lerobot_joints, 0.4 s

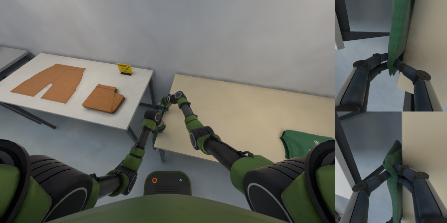R joints -14 31 50 60 -62 95, 659 48 831, 9 32 -94, -21 -92 -33, 0, tips 0 -8 142, 12 9 145, -12 9 145. L joints -20 2 99 20 -98 100, 456 97 831, 8 33 -94, -21 -92 -34, 2, tips 0 9 142, 12 -10 145, -12 -10 145. Torso joints 669. Base. Head 0 57. Camera 104 0 1661, 54 0 -84, 0 -100 0
{"right_j1.pos": -13.6, "right_j2.pos": 31.1, "right_j3.pos": 50.0, "right_j4.pos": 60.2, "right_j5.pos": -62.2, "right_j6.pos": 95.2, "right_grip.pos": 0, "right_thumb_x.pos": 0.0, "right_thumb_y.pos": -8.0, "right_thumb_z.pos": 142.0, "right_index_x.pos": 11.5, "right_index_y.pos": 9.1, "right_index_z.pos": 144.8, "right_middle_x.pos": -11.5, "right_middle_y.pos": 9.2, "right_middle_z.pos": 144.9, "left_j1.pos": -19.7, "left_j2.pos": 1.7, "left_j3.pos": 99.5, "left_j4.pos": 20.2, "left_j5.pos": -97.6, "left_j6.pos": 99.9, "left_grip.pos": 2, "left_thumb_x.pos": 0.0, "left_thumb_y.pos": 9.2, "left_thumb_z.pos": 141.7, "left_index_x.pos": 11.5, "left_index_y.pos": -9.9, "left_index_z.pos": 145.2, "left_middle_x.pos": -11.5, "left_middle_y.pos": -9.9, "left_middle_z.pos": 145.2, "t1.pos": 669.3, "forward.pos": 0.0, "left.pos": 0.0, "turn_left.pos": 0.0, "pan.pos": 0.1, "tilt.pos": 57.4}

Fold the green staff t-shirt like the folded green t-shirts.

{"right_j1.pos": -8.2, "right_j2.pos": 26.5, "right_j3.pos": 57.4, "right_j4.pos": 60.0, "right_j5.pos": -68.4, "right_j6.pos": 95.1, "right_grip.pos": 0, "right_thumb_x.pos": 0.0, "right_thumb_y.pos": 14.3, "right_thumb_z.pos": 129.4, "right_index_x.pos": 11.5, "right_index_y.pos": -9.1, "right_index_z.pos": 135.6, "right_middle_x.pos": -11.5, "right_middle_y.pos": -8.7, "right_middle_z.pos": 135.8, "left_j1.pos": -27.8, "left_j2.pos": 3.4, "left_j3.pos": 97.4, "left_j4.pos": 19.2, "left_j5.pos": -94.8, "left_j6.pos": 107.4, "left_grip.pos": 0, "left_thumb_x.pos": 0.0, "left_thumb_y.pos": -12.9, "left_thumb_z.pos": 129.0, "left_index_x.pos": 11.5, "left_index_y.pos": 9.3, "left_index_z.pos": 135.6, "left_middle_x.pos": -11.5, "left_middle_y.pos": 9.3, "left_middle_z.pos": 136.1, "t1.pos": 669.3, "forward.pos": 0.1, "left.pos": 0.0, "turn_left.pos": 0.0, "pan.pos": -0.1, "tilt.pos": 57.5}
